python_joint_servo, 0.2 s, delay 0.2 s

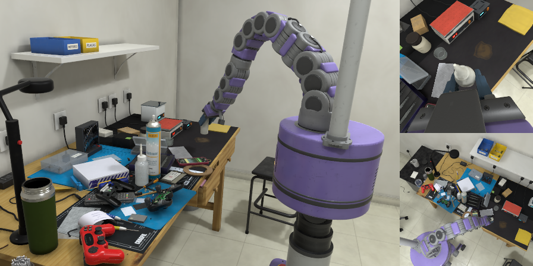R joints 23 18 6 28 8 -9 -13, 599 -305 153, 57 -34 -75, -53 -85 -1, 40. Torso joints 153. Base. Camera -49 1228 633, 38 -87 -31, -91 -42 5
arm.servo_j([0.403, 0.319, 0.113, 0.482, 0.138, -0.163, -0.229])
arm.gripper.move(0.040)
torso.move(0.153)
base.move(0.000, 0.000, 0.000)

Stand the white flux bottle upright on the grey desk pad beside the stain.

arm.servo_j([0.538, 0.369, 0.019, 0.399, 0.448, -0.105, -0.299])
arm.gripper.move(0.035)
